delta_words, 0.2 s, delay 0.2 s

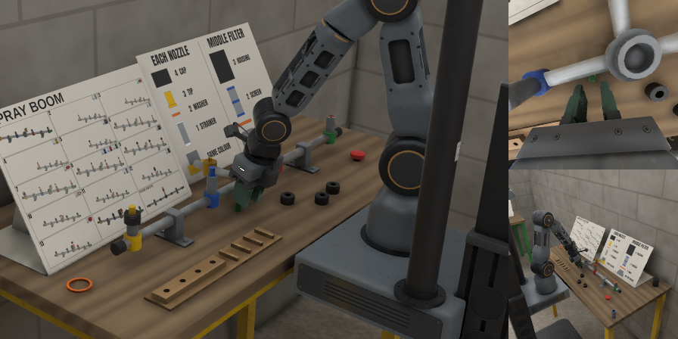R 25 755 1563, -21 96 19, 67 0 75, 25. Base. Camera 798, 2 41 91, 100 -5 0

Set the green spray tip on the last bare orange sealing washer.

R left 6 down 22 away 7 B500500500
